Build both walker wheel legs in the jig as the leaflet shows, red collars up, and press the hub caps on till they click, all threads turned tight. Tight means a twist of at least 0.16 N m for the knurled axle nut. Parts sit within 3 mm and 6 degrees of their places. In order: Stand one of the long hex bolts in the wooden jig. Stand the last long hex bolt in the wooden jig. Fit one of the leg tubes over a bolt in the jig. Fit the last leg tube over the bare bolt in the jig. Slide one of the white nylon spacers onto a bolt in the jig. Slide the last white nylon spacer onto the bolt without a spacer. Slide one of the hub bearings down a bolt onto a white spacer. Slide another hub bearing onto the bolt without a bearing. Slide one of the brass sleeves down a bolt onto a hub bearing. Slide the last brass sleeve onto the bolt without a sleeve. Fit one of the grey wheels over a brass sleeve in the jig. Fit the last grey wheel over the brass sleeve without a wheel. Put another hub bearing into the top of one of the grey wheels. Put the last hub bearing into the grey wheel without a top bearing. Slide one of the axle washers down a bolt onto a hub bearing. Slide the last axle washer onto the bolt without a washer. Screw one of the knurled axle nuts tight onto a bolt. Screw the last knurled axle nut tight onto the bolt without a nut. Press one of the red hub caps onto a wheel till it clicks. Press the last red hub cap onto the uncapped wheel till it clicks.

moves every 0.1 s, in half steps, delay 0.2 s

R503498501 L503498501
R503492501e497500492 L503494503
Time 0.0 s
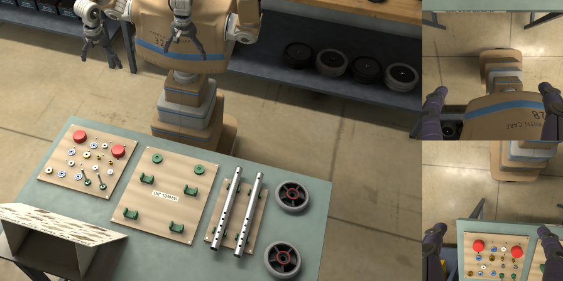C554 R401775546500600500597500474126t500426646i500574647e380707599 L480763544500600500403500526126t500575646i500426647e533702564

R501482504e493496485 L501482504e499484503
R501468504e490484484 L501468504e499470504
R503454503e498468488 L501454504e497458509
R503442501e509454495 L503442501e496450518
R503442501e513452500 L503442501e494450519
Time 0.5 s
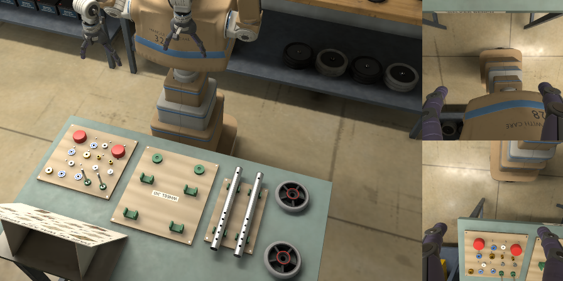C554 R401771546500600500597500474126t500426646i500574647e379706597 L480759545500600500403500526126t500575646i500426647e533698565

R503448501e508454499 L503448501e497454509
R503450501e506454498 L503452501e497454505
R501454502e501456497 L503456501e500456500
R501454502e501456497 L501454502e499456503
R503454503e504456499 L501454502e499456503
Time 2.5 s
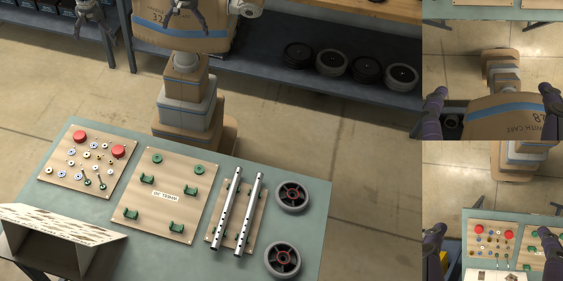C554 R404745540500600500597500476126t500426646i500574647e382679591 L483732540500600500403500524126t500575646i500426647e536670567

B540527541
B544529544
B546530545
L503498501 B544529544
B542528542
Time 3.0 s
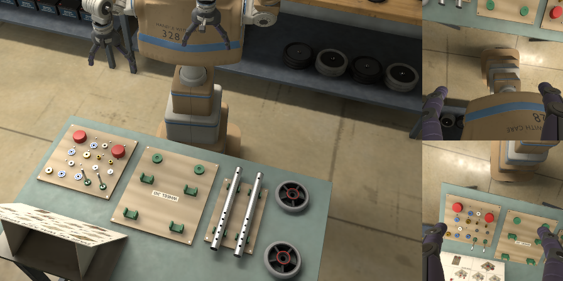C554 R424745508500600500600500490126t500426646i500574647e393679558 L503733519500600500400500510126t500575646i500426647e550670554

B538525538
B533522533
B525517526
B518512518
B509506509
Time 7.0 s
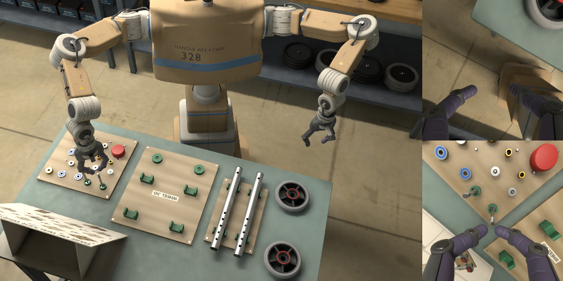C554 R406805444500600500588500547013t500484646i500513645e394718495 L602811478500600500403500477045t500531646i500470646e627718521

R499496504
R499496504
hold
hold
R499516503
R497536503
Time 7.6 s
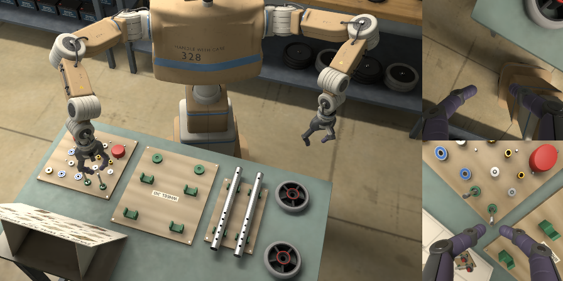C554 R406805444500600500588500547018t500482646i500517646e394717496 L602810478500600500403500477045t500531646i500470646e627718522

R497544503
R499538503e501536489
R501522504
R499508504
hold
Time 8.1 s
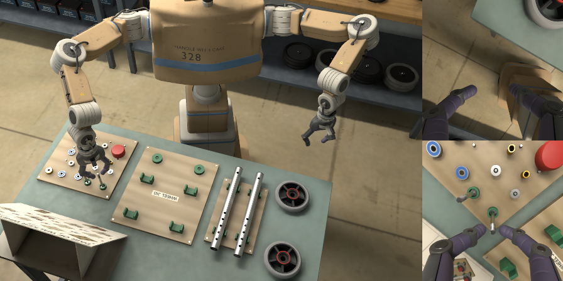C554 R406812444500600500588500547018t500482646i500517646e394723494 L602810478500600500403500477045t500531646i500470646e627718522

hold
R501496502
R500496500
hold
hold
hold
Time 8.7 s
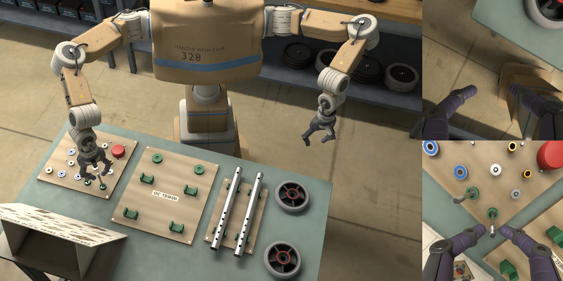C554 R406814444500600500588500547018t500482646i500517646e393724494 L602810478500600500403500477045t500531646i500470646e627718522

Rt500505500i500495500
hold
Rt500505500
Rt500505500i500495500
Rt500505500i500495500
Rt500505500i500495500
Rt500502499i500498499
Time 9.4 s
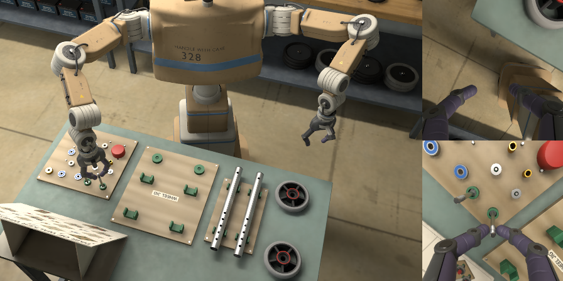C554 R406814444500600500588500547008t500488646i500512646e393724494 L602810478500600500403500477045t500531646i500470646e627718522

Rt500504498i500493497
R499486503
R501460502t500506498i500492497
R513442506
R531440511
R558458516
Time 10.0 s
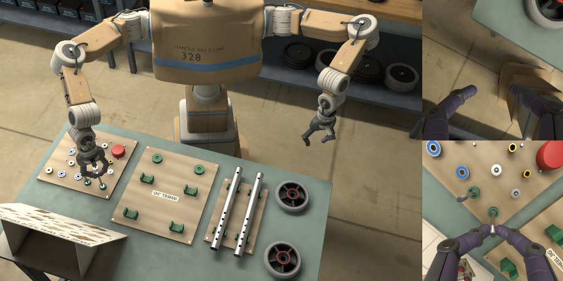C554 R405810444500600500588500547004t500490646i500510647e393722494 L602810478500600500403500477045t500531646i500470646e627718522

R587478521
R605492524
R615496527e554484478
R613498527e560482478
R613498527e564490476
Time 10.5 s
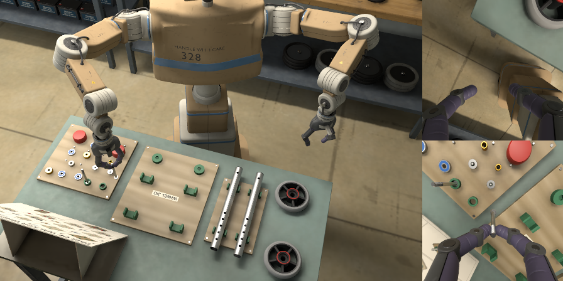C554 R422802447499600499588501547003t500491646i500510647e398717493 L602810478500600500403500477045t500531646i500470646e627718521

R613498527501500497500e568500475
R610498526e571500478
R610498526e578494482
R610496526e587490488
R611496528e590496491
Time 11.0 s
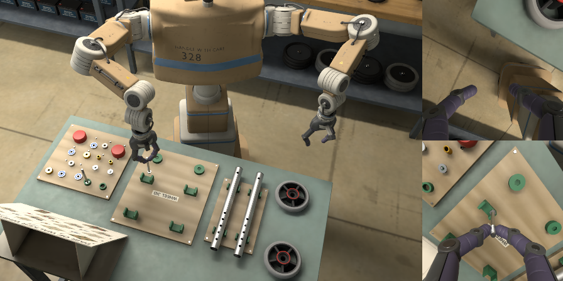C554 R452802454499600500589501547003t500491646i500510647e414714488 L602811478500600500403500477045t500531646i500470646e627718522

R610496526e591504495
R608498527
R604498526
R585506522
R556522515
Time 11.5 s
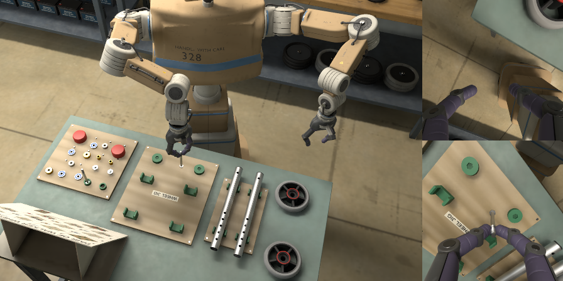C554 R481802460499600500589500546003t500491646i500510647e436714486 L603811478500600500403500477045t500531646i500470646e627718522

R526524508
L496496501
R499500503
hold
hold
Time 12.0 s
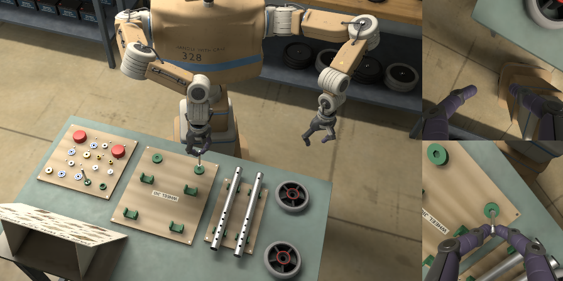C554 R494806463500600500589500546003t500491646i500510647e448718487 L602810478500600500403500477045t500531646i500470646e627718521

hold
hold
R494498502
hold
hold
R496496501
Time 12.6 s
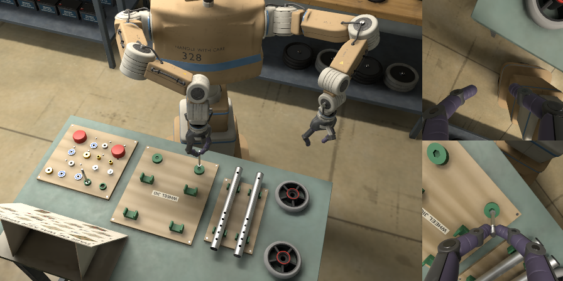C554 R494806463500600500589500547003t500491646i500510647e448718487 L603810478500600500403500477045t500531646i500470646e627718521

hold
R496498501
R498508501
R498518501
R498520501500498500500
R496516501
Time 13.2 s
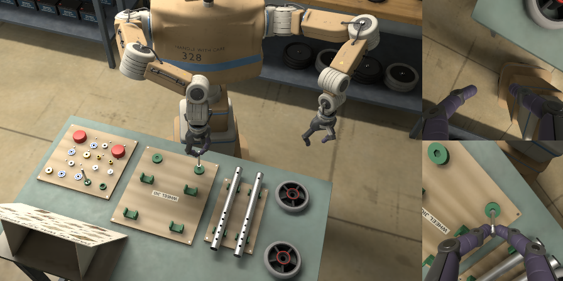C554 R494807462500600500588500547003t500491646i500510647e448718487 L603810478500600500403500477045t500531646i500470646e627718521

R496512501
R497510503
hold
hold
hold
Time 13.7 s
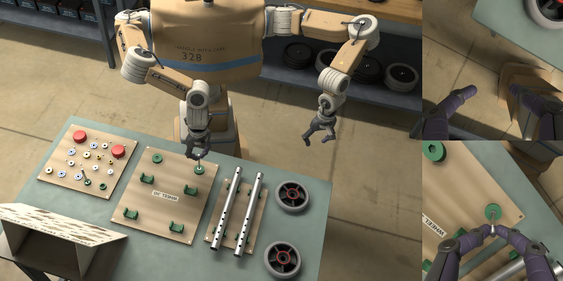C554 R494811462500600500588500547003t500491646i500510647e448721486 L603810478500600500403500477045t500531646i500470646e627718521

R499498503t500504499i500494498
Rt500501499i500498499
Rt500499500i500501500
Rt500497500i500503500
Rt500495500i500505500
Rt500491500i500508500
Rt500494500i500505500
hold
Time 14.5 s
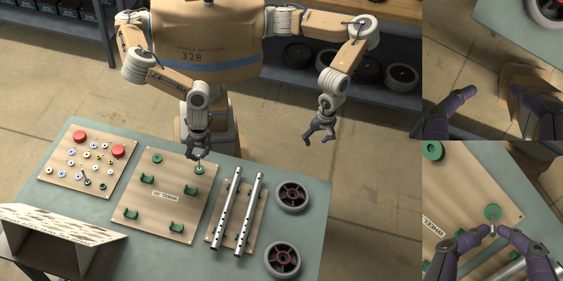C554 R494812462500600500588500547011t500487647i500514647e449721486 L603810478500600500403500477045t500531646i500470646e627718521

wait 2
R497492503
R497464503
R488438502
R452446495
R413472491e429474496
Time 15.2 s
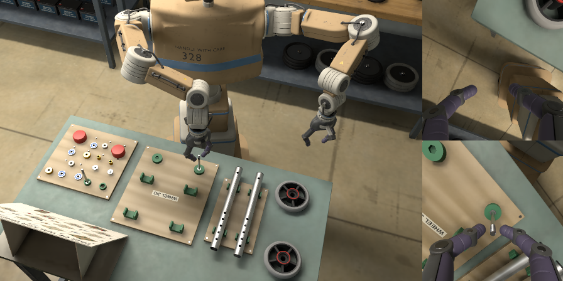C554 R494809462500600500588500547020t500482647i500518647e448720486 L603811478500600500403500477045t500531646i500470646e627718521

R388492487e410484497
R380500488e405490500
R380504488
R382500487
R380500488
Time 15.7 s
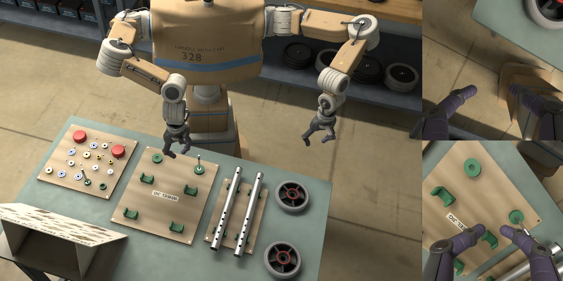C554 R473802459500600500588500547020t500482647i500518647e429713486 L602810478500600500403500477045t500531646i500470646e627718521

R382502487
R382502487
R379502486501502502500
R379500486e443502526
R382500487e449504525
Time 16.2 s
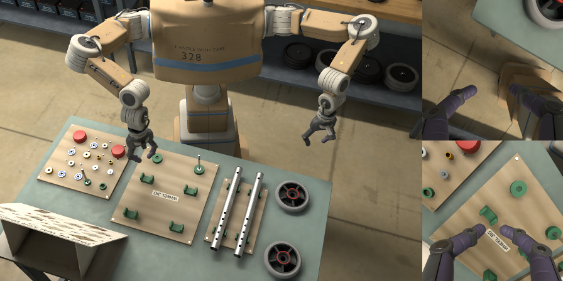C554 R443803455501600500588499547020t500482647i500518647e406714491 L602810478500600500403500477045t500531646i500470646e627718522

R382500487e456504525
R380502488e463508521
R381502485e466516518
R385500486e474520511
R406500490
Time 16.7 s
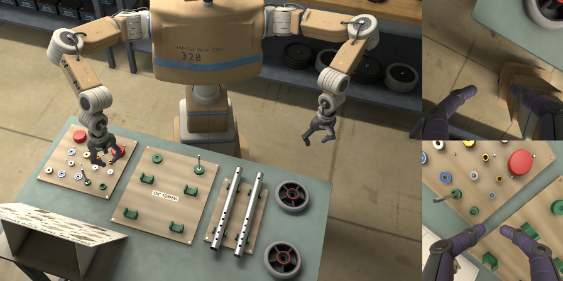C554 R412804451501600501588499547020t500482647i500518647e392715498 L602810478500600500403500477045t500531646i500470646e627718522

R430500494
R463500498
R487498500
hold
R501496504
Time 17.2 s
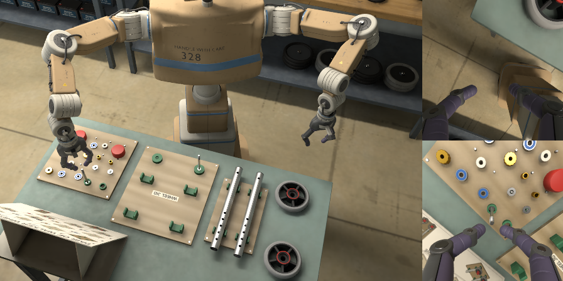C554 R391805448501600501588499547020t500482647i500518647e387718500 L602810478500600500403500477045t500531646i500470646e627718521

R501500504
R499516504
R499532504
R499540503e499534490
R499536503
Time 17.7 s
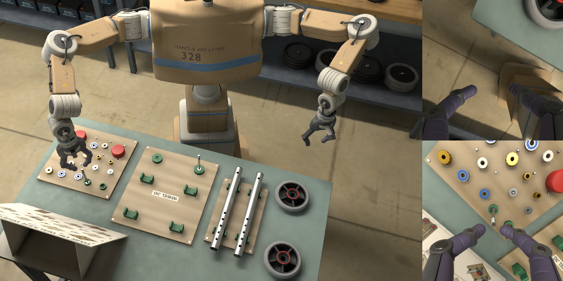C554 R391806448500600500588500547020t500482647i500518647e387719500 L602810478500600500403500477045t500531646i500470646e627718521

R501522504
R501506504
hold
hold
hold
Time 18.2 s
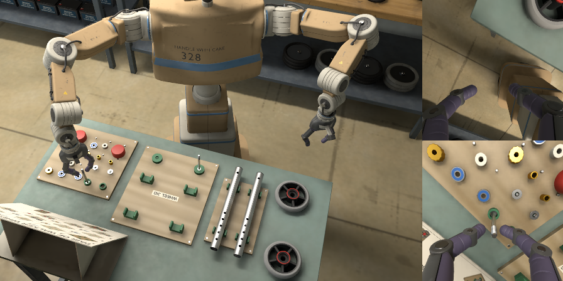C554 R390814448500600500588500547020t500482647i500518647e386724499 L602810478500600500403500477045t500531646i500470646e627718521

hold
R503498503
hold
R503496503
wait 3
Rt500507500i500494500
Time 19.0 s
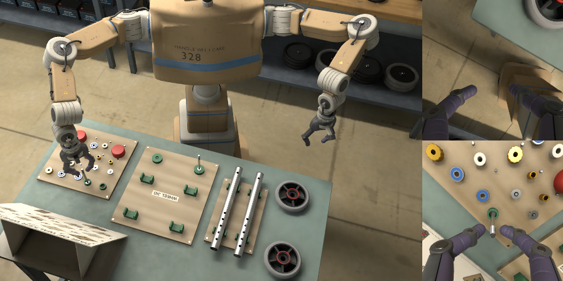C554 R391814449500600500588500547020t500482647i500518647e386724499 L602810478500600500403500477045t500531646i500470646e627718521

hold
Rt500507499
Rt500507499i500494499
Rt500506500i500494500
Rt500503500i500497500
Rt500502498i500494497
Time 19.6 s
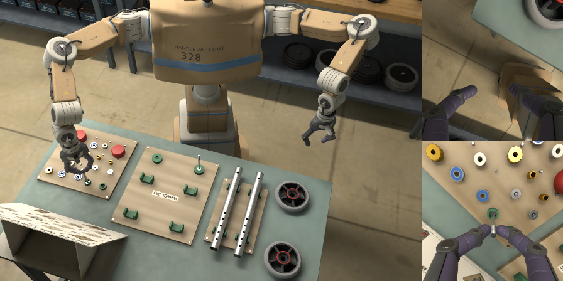C554 R391814449500600500588500547005t500490646i500512647e386724499 L602810478500600500403500477045t500531646i500470646e627718521

Rt500503497i500492496
R501486502t500506497i500490496
R501460502i500492497
R511442509
R531440517
R558456527
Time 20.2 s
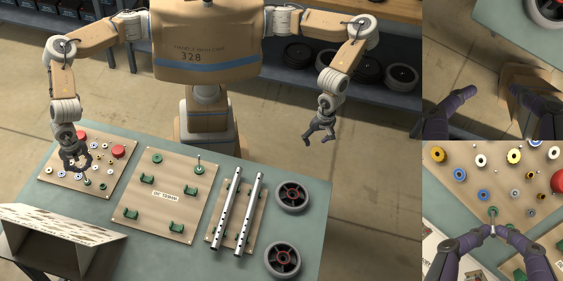C554 R391809448500600500588500547003t500491646i500510647e386722500 L602810478500600500403500477045t500531646i500470646e627718521

R584476537
R602492546
R610498550e516492490
R610498550e528480484
R611498549501500497500e539478478
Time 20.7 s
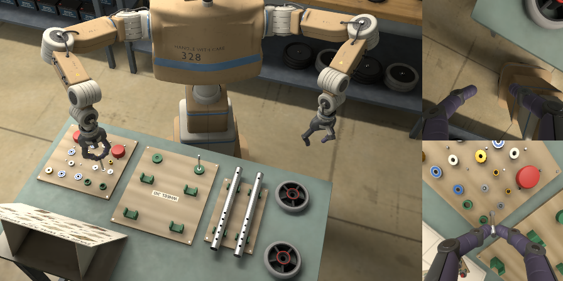C554 R410802457499600500588501547003t500491646i500511647e385717502 L602810478500600500403500477045t500531646i500470646e627718521

R609498548e544484475
R607500548
R607498548
R607498548
R587508540
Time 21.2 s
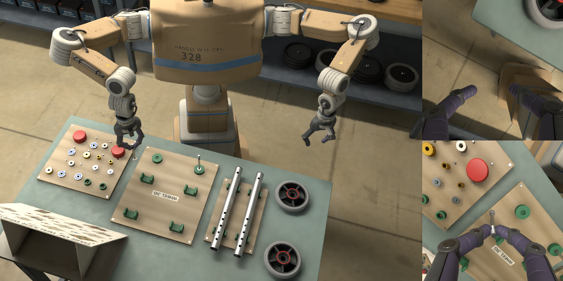C554 R437802468499600500588501547003t500491646i500511647e394713497 L602810478500600500403500477045t500531646i500470646e627718521

R556522528
R526524514
hold
R499502503
R499498503
